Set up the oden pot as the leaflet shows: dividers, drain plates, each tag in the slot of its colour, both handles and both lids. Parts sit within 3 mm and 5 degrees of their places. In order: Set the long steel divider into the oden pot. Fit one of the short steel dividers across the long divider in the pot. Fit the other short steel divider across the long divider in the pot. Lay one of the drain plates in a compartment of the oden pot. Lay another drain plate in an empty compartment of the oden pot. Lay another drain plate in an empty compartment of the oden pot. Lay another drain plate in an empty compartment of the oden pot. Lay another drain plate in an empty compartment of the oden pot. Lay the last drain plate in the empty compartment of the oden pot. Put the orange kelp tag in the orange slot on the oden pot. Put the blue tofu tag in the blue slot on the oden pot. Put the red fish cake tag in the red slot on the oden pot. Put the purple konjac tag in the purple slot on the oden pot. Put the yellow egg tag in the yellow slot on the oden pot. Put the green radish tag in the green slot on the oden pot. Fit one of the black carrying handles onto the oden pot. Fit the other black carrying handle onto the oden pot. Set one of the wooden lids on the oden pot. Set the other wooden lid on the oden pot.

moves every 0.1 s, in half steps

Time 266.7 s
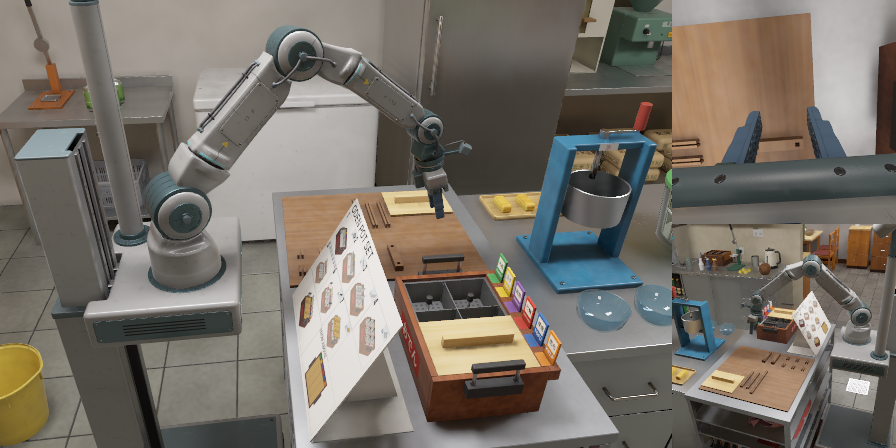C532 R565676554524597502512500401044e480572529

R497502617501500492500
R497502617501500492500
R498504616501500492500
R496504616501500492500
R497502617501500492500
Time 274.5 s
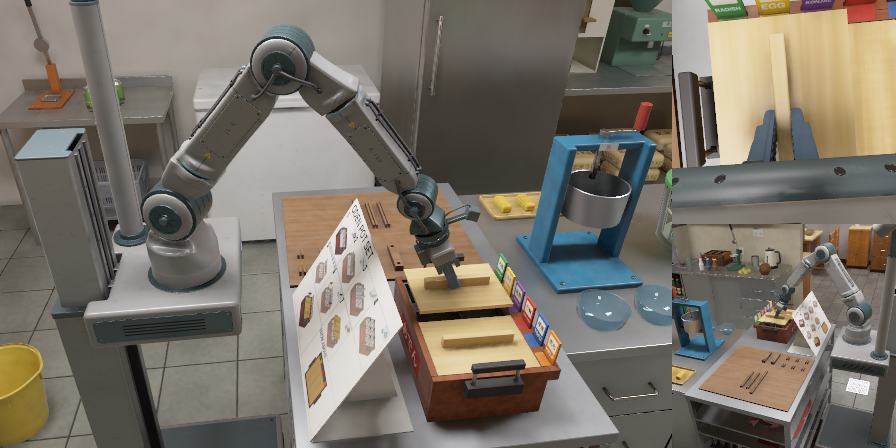C532 R563681485541591504512499401013e478564487

hold
R500502500502498499500
R501508502506498498500
R503510500508500497500
R503510500508502497500
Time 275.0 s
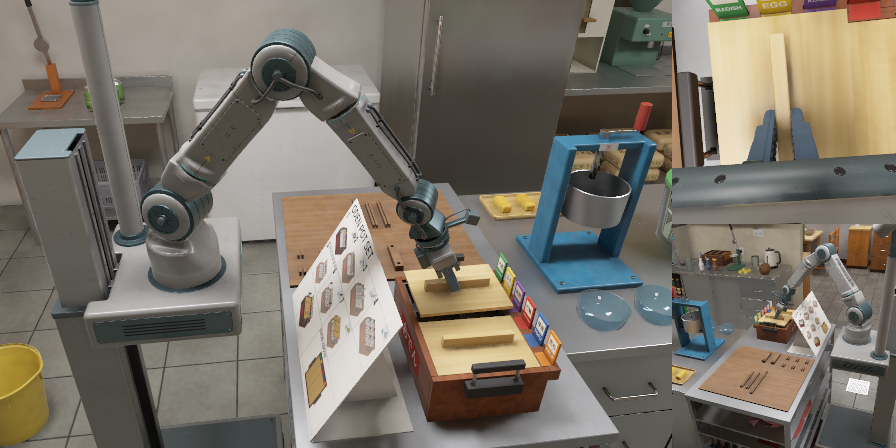C532 R564683485542590508513503401013e479565483

R501508502507500495500
R501510502
R502510499502500499500
R499508498
R495502493
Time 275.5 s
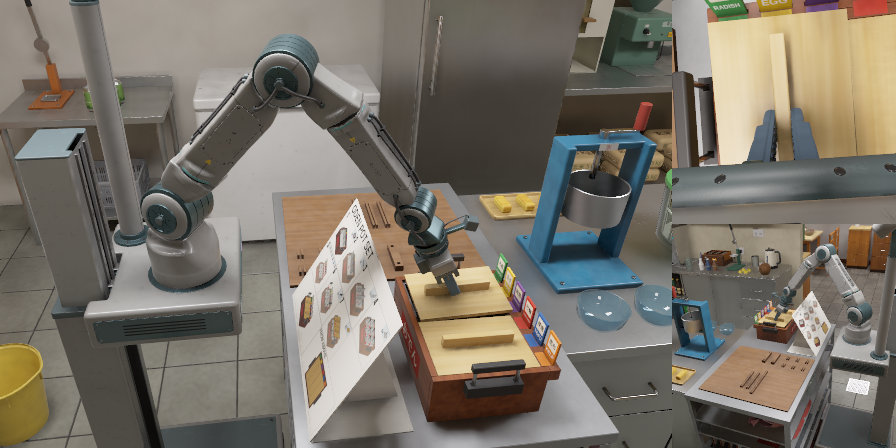C532 R564686485543589510513505401013e480567479

R493500490
R494502492498500501500
R496508498495500503500
R499512498491500504500
R502510499491500504500
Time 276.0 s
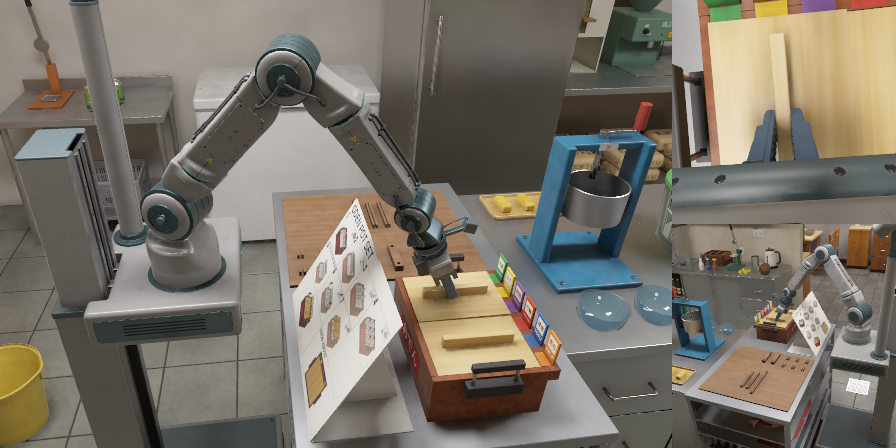C532 R563687484542591507512502401013e481567482

R503510500492500503500
R502508503
R502506503500500500500
R501504502
hold
hold
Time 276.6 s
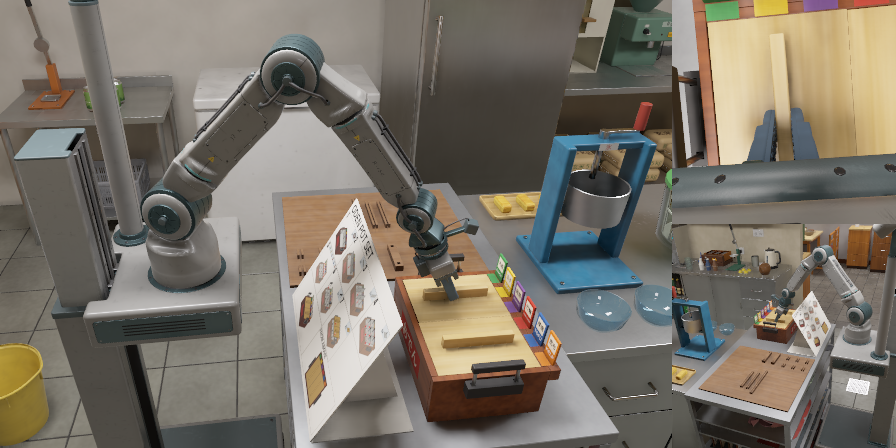C532 R563689484540591505512500401013e482568485

R500500500
hold
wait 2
R500500500500500500540
hold
hold
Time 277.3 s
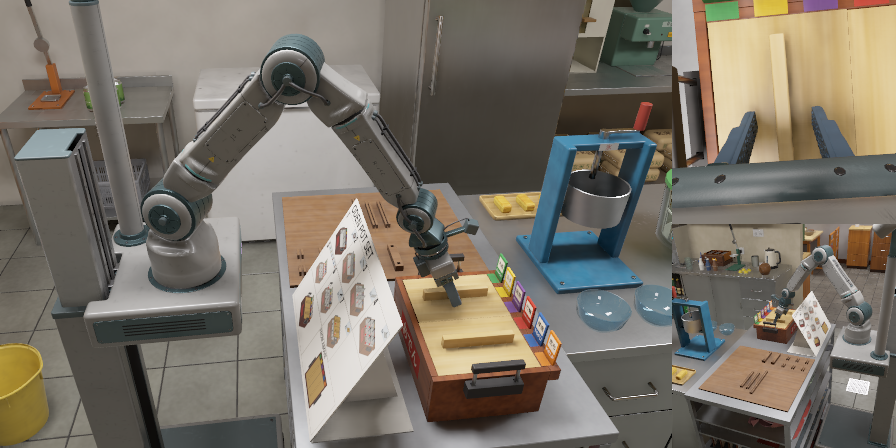C532 R563689484540591505512500401053e482568485

hold
R501492502
R501474502
R500450503
R498420501
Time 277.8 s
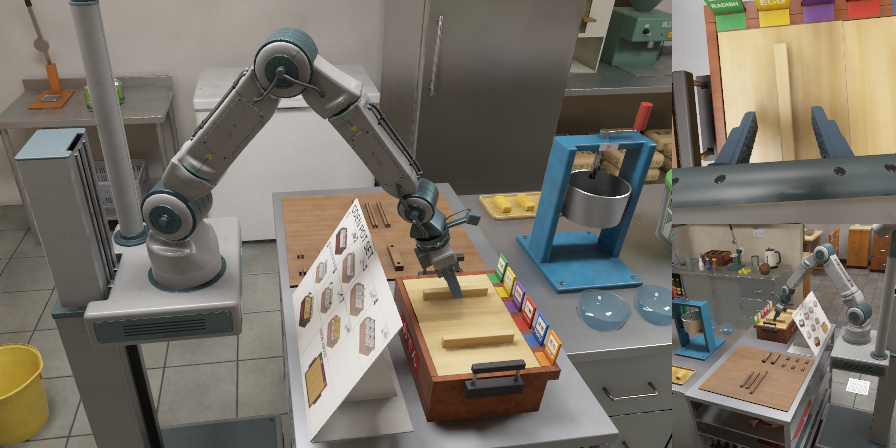C532 R563682485541591505512500401053e479565487

R498400501
R498390501
R499388498
R499388498
R500388500
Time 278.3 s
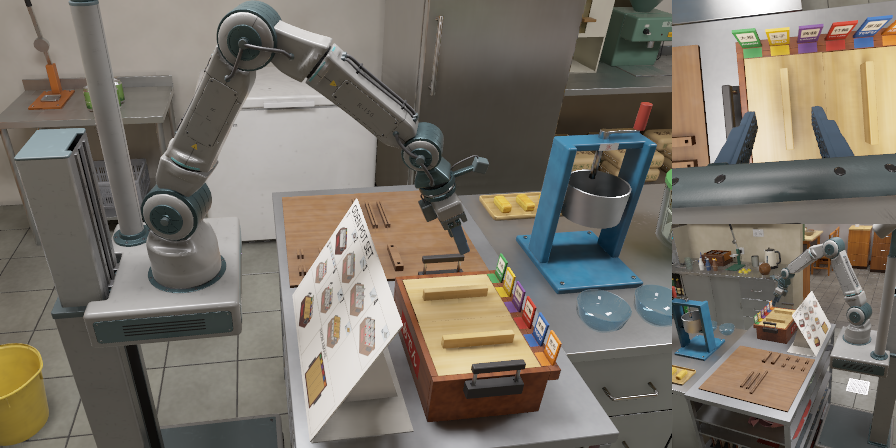C532 R563653485541591505512500401053e465555491

R500388500
R500388500
R498388501
R498388501
R500388500
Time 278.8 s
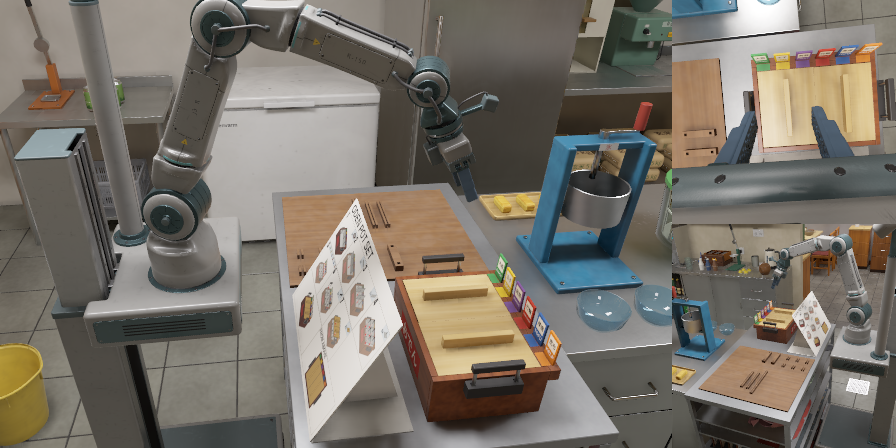C532 R563626485541591505512500401053e454551493

R501394504
R500404514
R500420532
R499444554
R500466576
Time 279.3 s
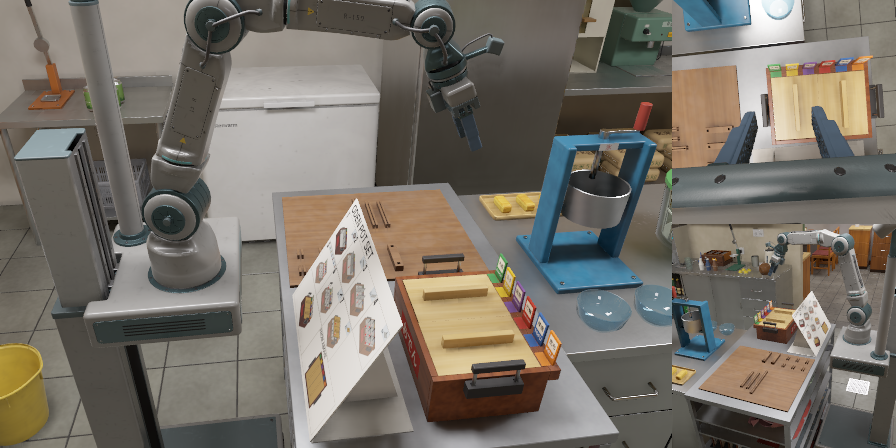C532 R563604491540591505512500401053e451550495

R500486598
R500496608
R500500608
R499500596
R499502582
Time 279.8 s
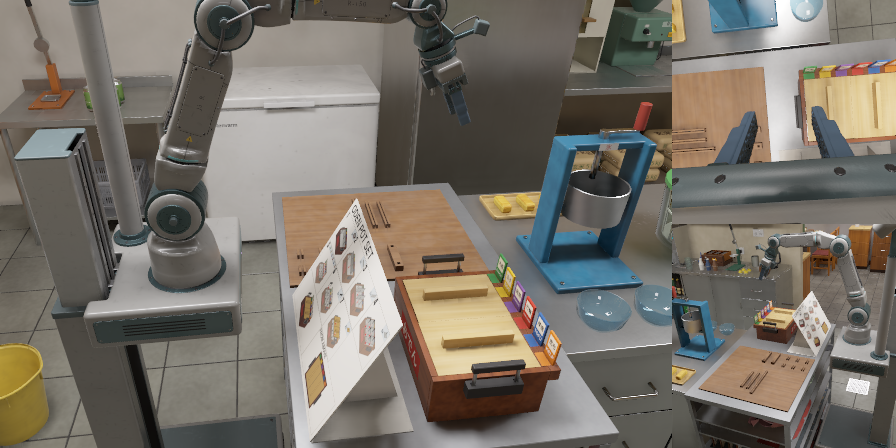C532 R563602517540591504512499401053e452550501

R495502559
R491500529
R484498492
R478498452
R476500421
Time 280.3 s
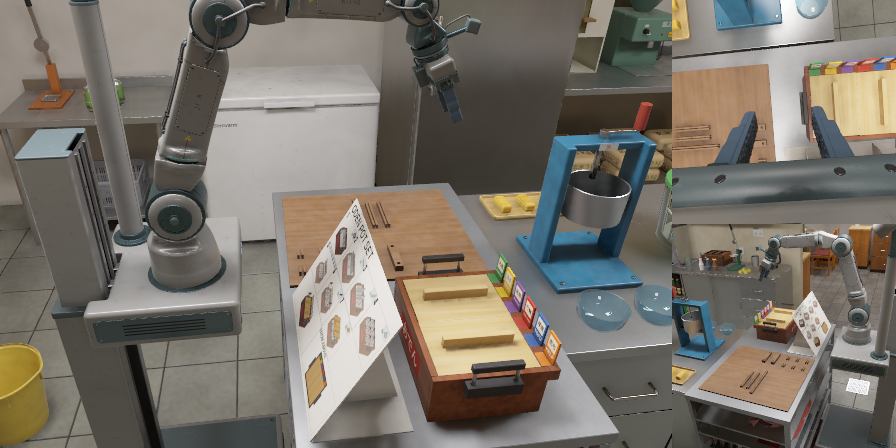C532 R560602519541591505512499401053e450549501

R474500401
R472500395
R472502395
R474510401
R479528417
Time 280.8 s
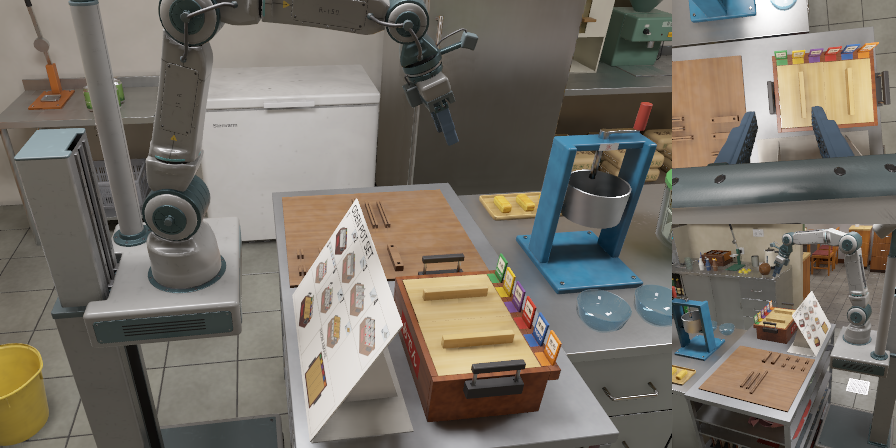C532 R553603493541591505512500401053e441547496

R485550440
R492574464
R497594482
R500606493
R500610497
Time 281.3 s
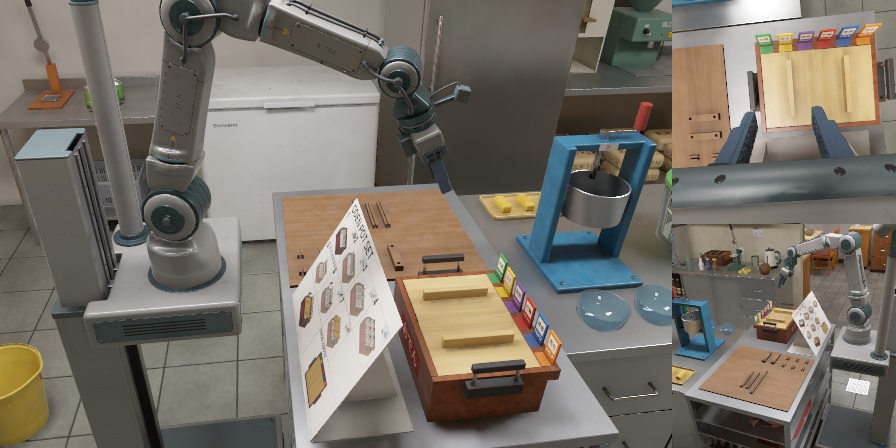C532 R551625486540591505512500401053e442547494

R500612500
R501610502
R501608502
R502600499
R500584500
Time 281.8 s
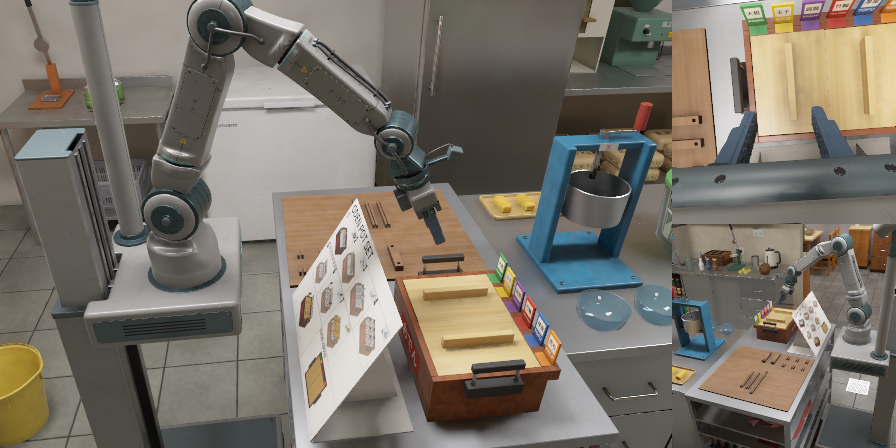C532 R551653486540591505512500401053e453550493

R500566500
R500544500
R499528498
hold
hold
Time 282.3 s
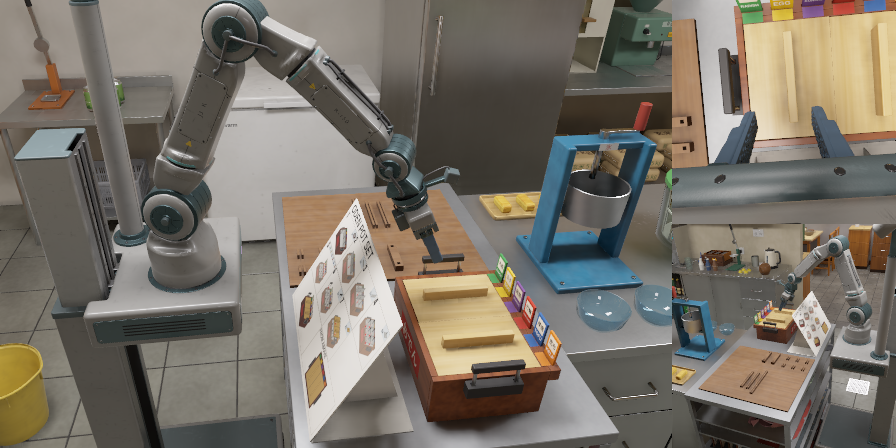C532 R551662486540591505512500401053e459552492

hold
R500500500
hold
hold
hold
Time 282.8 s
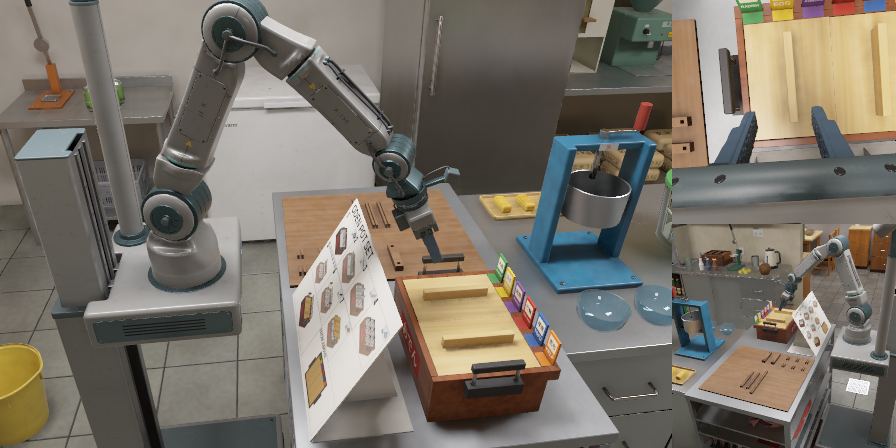C532 R551662486540591505512500401053e459552492

hold
hold
hold
hold
hold
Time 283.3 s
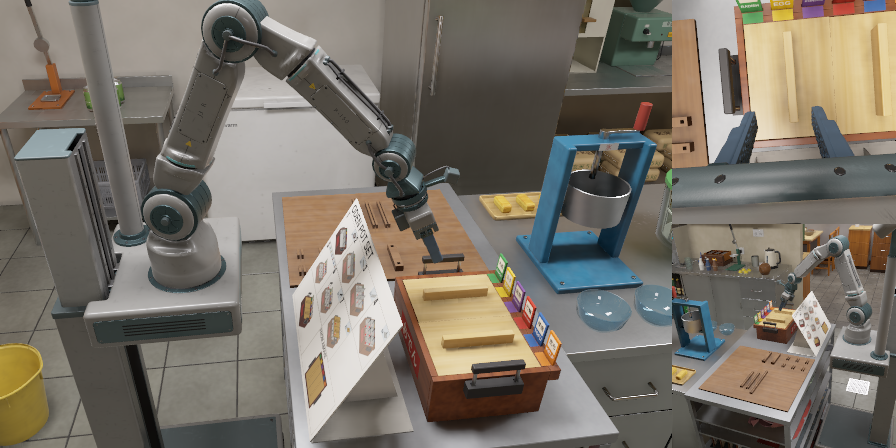C532 R551662486540591505512500401053e459552492

done
